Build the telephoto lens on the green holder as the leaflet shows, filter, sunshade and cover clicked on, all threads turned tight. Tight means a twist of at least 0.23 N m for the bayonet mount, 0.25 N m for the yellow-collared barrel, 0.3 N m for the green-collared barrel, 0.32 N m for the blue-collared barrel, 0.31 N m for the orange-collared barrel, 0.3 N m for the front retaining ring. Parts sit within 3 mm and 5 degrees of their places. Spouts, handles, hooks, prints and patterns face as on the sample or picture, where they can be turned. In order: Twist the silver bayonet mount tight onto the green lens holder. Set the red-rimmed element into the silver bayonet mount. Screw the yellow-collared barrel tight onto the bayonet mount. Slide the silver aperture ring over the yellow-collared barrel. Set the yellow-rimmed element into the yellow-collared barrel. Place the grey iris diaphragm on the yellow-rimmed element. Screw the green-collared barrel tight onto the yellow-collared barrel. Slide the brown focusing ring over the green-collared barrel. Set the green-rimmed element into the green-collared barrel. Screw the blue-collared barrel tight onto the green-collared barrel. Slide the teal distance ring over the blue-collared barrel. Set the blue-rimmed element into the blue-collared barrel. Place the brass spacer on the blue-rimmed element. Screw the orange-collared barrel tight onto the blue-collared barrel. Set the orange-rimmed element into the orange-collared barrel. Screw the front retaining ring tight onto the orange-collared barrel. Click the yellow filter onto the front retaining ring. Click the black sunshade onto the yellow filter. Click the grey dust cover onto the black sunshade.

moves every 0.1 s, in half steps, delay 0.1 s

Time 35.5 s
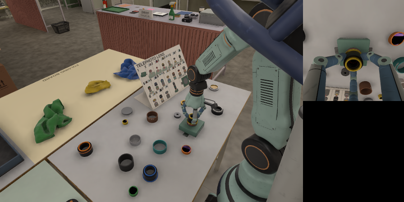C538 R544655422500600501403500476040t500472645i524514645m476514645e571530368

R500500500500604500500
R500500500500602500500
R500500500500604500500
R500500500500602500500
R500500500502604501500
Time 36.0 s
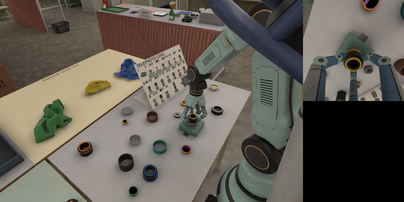C538 R544655422500600500419500559040t500472645i524514645m476514645e571530368

R500500500502604501500
R500500500500604500500
R502500501500602500500
R502500501500604500500
R500500500500604500500
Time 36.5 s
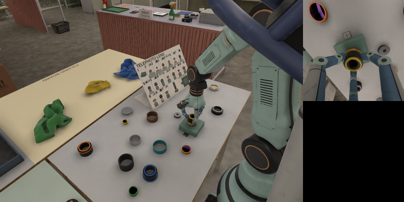C538 R544655422500600501514499599040t500472646i524513645m476514645e571530368

R500500500500604500500
R500500500502604501500
R500500500502602501500
R500500500500602500500
R502500501500602500500
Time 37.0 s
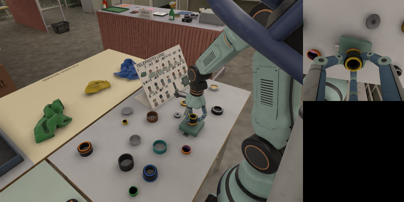C538 R545655422499600501590500544040t500472645i524513645m476514645e572530368

R500500500500604500500
R500500500500602500500
R500500500498602499500
R500500500498602499500
R500500500500596500500
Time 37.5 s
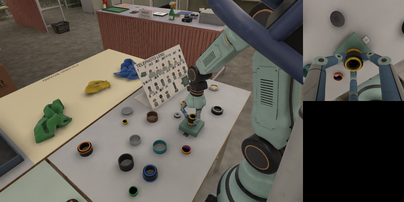C538 R545655422499600501591501459040t500472646i524513645m476514645e571530368

R500500500501560498500
R500500500500522500500
R500500500500504500500
hold
hold
